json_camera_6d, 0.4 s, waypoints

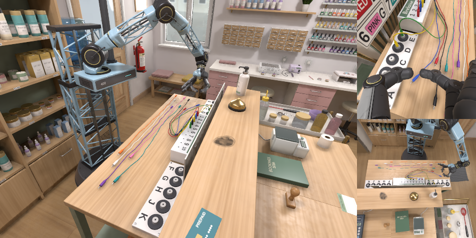R 152 -200 1407, -10 98 -17, -99 -8 9, 13, tips 0 -19 158, 30 125 157, 0 17 160, -30 122 159. Camera 682, 4 -85 -52
{"arm": {"position": [0.152, -0.200, 1.407], "rotation": [-0.069, -0.180, -0.981, -0.993, -0.083, 0.085], "gripper": 0.013, "thumb": [0.000, -0.019, 0.158], "index": [0.030, 0.125, 0.157], "middle": [0.000, 0.017, 0.160], "ring": [-0.030, 0.122, 0.159]}}

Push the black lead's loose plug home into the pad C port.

{"arm": {"position": [0.120, -0.210, 1.458], "rotation": [-0.258, 0.278, -0.925, -0.954, -0.224, 0.199], "gripper": 0.013, "thumb": [0.000, -0.019, 0.157], "index": [0.030, 0.124, 0.157], "middle": [0.000, 0.017, 0.160], "ring": [-0.030, 0.125, 0.156]}}
